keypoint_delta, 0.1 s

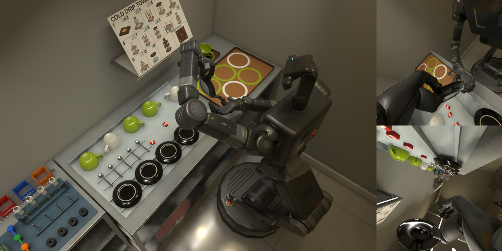R 138 1081 933, -62 -78 0, -60 47 -65, 31, tips 15 24 124, 21 70 126, 4 70 125, -12 70 122, -27 72 109. L 86 938 946, -9 99 -7, -81 -12 -57, 0, tips 16 -43 122, 23 -57 125, 7 -57 124, -10 -43 56, -22 -41 51. Base. Camera 1284, 0 81 58, 100 0 0

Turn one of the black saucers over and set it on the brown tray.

R501500500497501496502497502t500499500i500499500m500500500r500500500 L502499499495499498503500503t500481491i498513495m498509495r500500500l501500500
